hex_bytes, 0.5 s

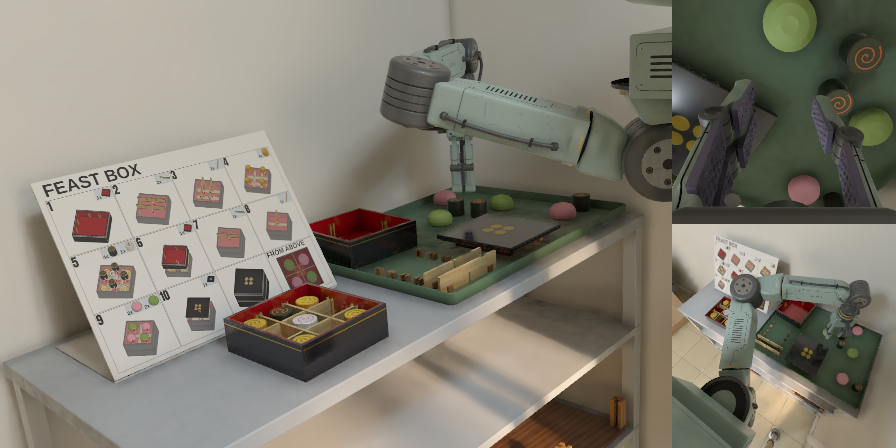R 227 357 1480, 0 100 -1, 25 1 97, 46. Base. Camera 458, -3 28 96, 100 10 0

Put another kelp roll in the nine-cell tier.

708A4D9688007F37669E3800800800
